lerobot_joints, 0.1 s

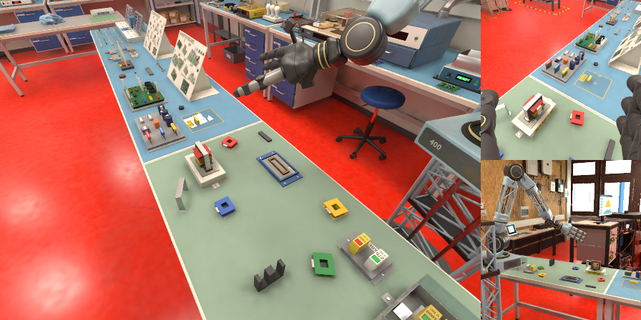R joints 54 11 37 137 42 -38 59, 640 -301 369, 68 -59 -43, -66 -75 1, 152, tips 0 -92 176, 30 90 178, 0 90 178, -30 90 178. Torso joints 567. Base. Camera 826 325 653, -15 -72 -68, -97 23 -3
{"j1.pos": 53.5, "j2.pos": 10.6, "j3.pos": 36.8, "j4.pos": 136.7, "j5.pos": 42.3, "j6.pos": -37.9, "j7.pos": 58.8, "grip.pos": 100, "thumb_x.pos": 0.0, "thumb_y.pos": -92.4, "thumb_z.pos": 176.0, "index_x.pos": 30.3, "index_y.pos": 90.2, "index_z.pos": 178.2, "middle_x.pos": 0.0, "middle_y.pos": 90.2, "middle_z.pos": 178.2, "ring_x.pos": -30.3, "ring_y.pos": 90.2, "ring_z.pos": 178.2, "t1.pos": 566.5, "forward.pos": 0.0, "left.pos": 0.0, "turn_left.pos": 0.0}

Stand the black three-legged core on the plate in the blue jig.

{"j1.pos": 49.4, "j2.pos": 10.6, "j3.pos": 32.2, "j4.pos": 134.9, "j5.pos": 36.3, "j6.pos": -29.3, "j7.pos": 62.1, "grip.pos": 100, "thumb_x.pos": 0.0, "thumb_y.pos": -92.3, "thumb_z.pos": 176.1, "index_x.pos": 30.3, "index_y.pos": 90.1, "index_z.pos": 178.2, "middle_x.pos": 0.0, "middle_y.pos": 90.1, "middle_z.pos": 178.2, "ring_x.pos": -30.3, "ring_y.pos": 90.1, "ring_z.pos": 178.2, "t1.pos": 566.9, "forward.pos": 0.0, "left.pos": 0.0, "turn_left.pos": 0.0}
